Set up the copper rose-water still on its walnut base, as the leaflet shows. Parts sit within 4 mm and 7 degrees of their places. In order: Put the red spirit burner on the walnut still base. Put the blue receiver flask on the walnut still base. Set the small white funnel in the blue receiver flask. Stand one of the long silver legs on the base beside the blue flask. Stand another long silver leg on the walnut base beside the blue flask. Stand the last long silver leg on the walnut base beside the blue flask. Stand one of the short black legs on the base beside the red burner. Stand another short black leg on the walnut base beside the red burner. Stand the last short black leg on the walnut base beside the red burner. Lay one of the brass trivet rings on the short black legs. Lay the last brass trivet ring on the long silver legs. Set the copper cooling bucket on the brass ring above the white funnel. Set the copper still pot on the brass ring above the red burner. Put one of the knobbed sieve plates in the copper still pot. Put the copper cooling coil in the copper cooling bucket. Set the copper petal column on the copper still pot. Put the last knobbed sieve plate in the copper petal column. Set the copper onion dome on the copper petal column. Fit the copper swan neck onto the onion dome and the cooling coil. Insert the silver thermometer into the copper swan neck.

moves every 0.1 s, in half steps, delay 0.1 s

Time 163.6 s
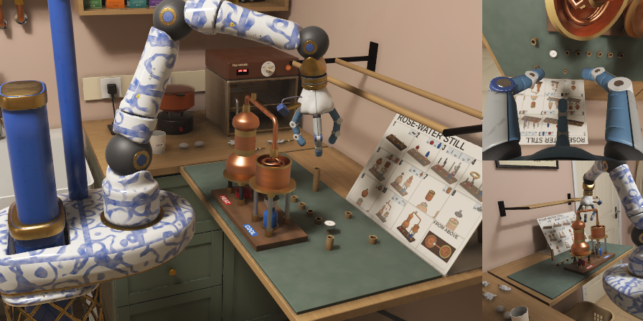C523 R553616551513599507506492599066t500459646i536521647m465521646e463542564

R542606487490498513500
R538608491492496512500
R528610495491496510500
R519608499492498507500e557554525
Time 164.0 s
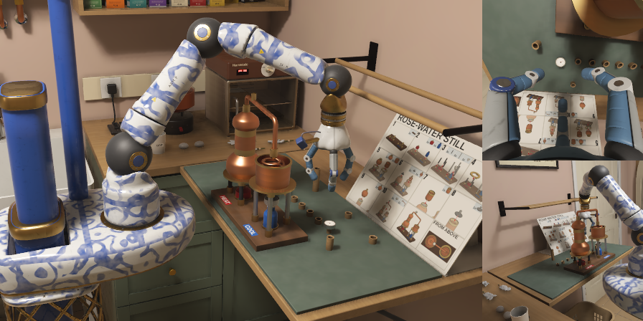C523 R561638549503600501504499600066t500459646i536521647m465521646e482553572

R510598503494498507500
R505584502
R502558499498500501500
R500534500
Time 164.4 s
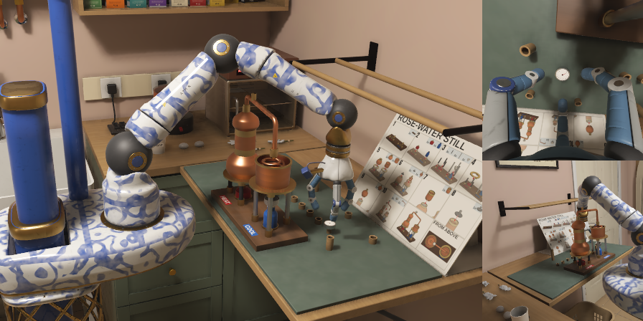C523 R563658549499600497503503600066t500459646i536521647m465521646e492563576

R500516500
hold
hold
hold
hold
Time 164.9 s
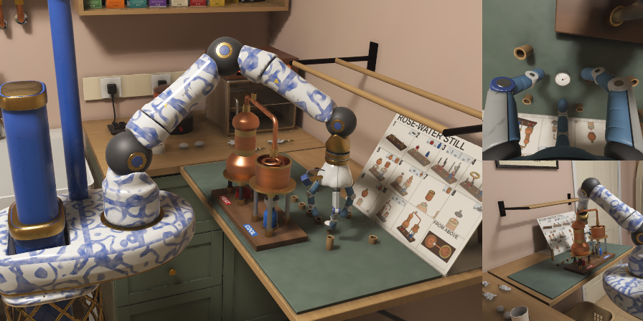C523 R563661549499600497503503600066t500459646i536521647m465521646e494565576

R499512498t500503500i497498500m502499500
R499524498t500505500i496497500m504498500
R499526498t500505500i495497500
R500522500t500505500i495497500m504497500
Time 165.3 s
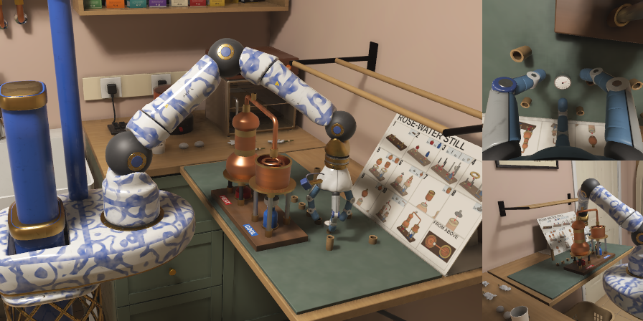C523 R563664548499600497503503600060t500463647i533519647m467519646e494566576

Rt500505500i495497500m504497500
R500504500t500505500i495497500m504497500
Rt500505500i495497500m504498500
Rt500505500i495497500m504498500
